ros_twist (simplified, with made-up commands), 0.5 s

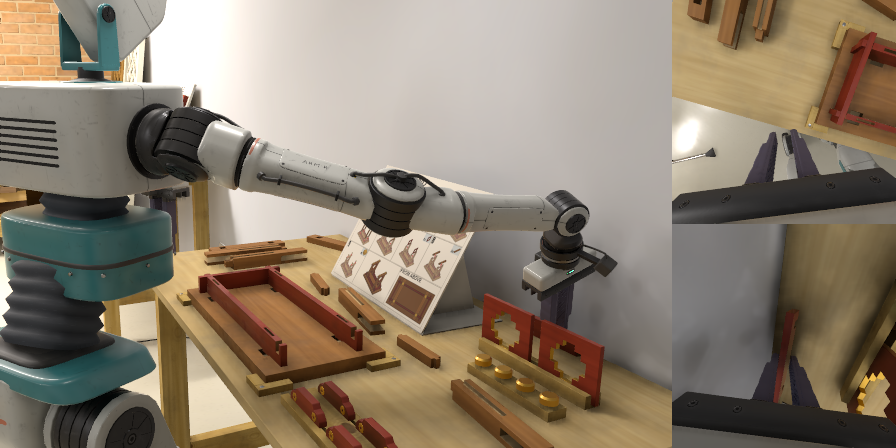R 506 -691 30, 37 7 -92, -81 50 -29, 20. L 341 126 106, 0 0 -100, -12 -99 0, 25. Base. Camera -702 -944 494, 84 50 -22, 52 -86 1

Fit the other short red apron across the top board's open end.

right_twist: {linear: {x: -0.004, y: 0.002, z: 0.050}, angular: {x: -0.01, y: 0.00, z: 0.02}}
right_gripper: {position: 0.000}
left_twist: {linear: {x: 0.000, y: 0.000, z: 0.000}, angular: {x: 0.00, y: 0.00, z: 0.00}}
left_gripper: {position: 0.025}
cmd_vel: {linear: {x: 0.000, y: 0.000}, angular: {z: 0.000}}
